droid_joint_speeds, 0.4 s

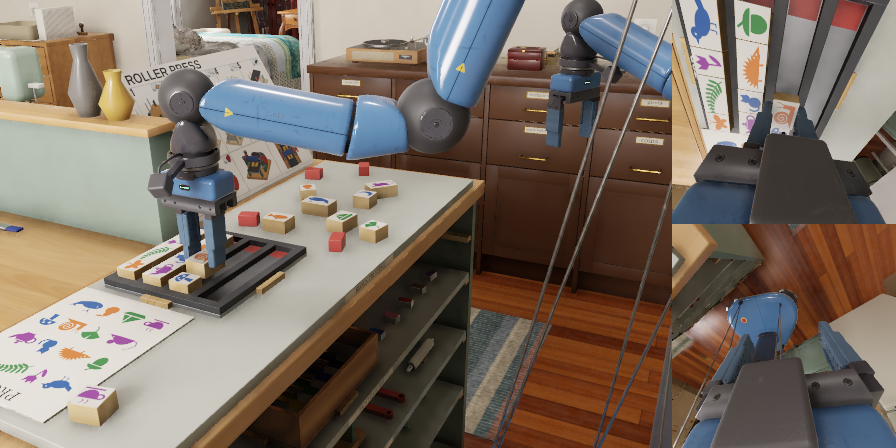R joints 0 -17 130 0 -113 0, 314 -215 106, 0 0 -100, 0 -100 0, 94. L joints 52 14 88 0 -102 -117, 352 566 62, 0 0 -100, -91 -42 0, 33. Torso joints 793. Base. Camera -480 929 456, 76 -54 -37, -59 -81 -3

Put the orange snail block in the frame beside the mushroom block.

[0.00, 0.00, 0.00, 0.00, 0.00, 0.00, 0.00, 0.02, 0.00, -0.04, 0.00, 0.04, -0.02, 0.75, 0.000, 0.000, 0.000, 0.000]
